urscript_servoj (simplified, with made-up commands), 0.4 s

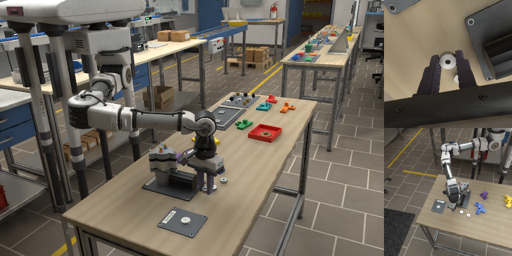R joints 59 87 -96 99 87 -85 -50, 751 -85 41, -1 -1 -100, -100 -1 1, 23. Torso joints 664. Base. Camera 1315 -788 628, -60 70 -39, 76 64 -4
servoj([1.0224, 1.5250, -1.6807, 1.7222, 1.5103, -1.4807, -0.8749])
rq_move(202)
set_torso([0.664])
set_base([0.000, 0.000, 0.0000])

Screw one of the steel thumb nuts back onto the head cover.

servoj([1.1266, 1.6651, -1.5199, 1.9062, 1.6744, -1.5954, -1.0332])
rq_move(213)
set_torso([0.659])
